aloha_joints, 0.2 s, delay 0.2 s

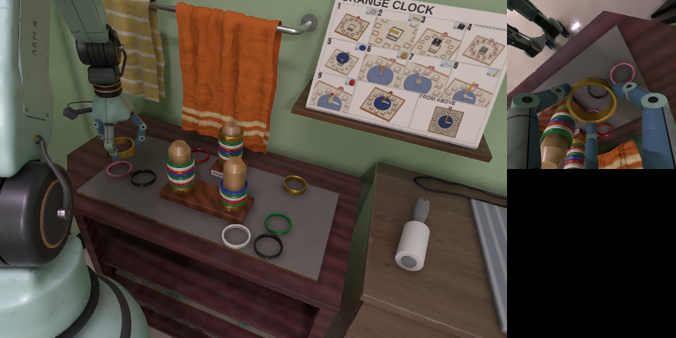R joints -27 21 119 -6 33 7, 362 194 923, 0 1 -100, 91 41 1, 68, tips 0 -42 146, 37 21 146, -36 21 146. Torso joints 281. Base. Camera -165 -337 1411, 75 24 -62, 36 -93 8
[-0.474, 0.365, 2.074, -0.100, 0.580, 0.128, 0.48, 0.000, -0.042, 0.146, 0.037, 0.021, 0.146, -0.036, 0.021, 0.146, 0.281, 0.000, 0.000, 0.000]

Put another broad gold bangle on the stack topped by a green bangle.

[-0.271, 0.261, 2.039, -0.056, 0.713, -0.124, 0.38, 0.000, -0.035, 0.145, 0.026, 0.015, 0.144, -0.026, 0.015, 0.144, 0.281, 0.000, 0.000, 0.000]
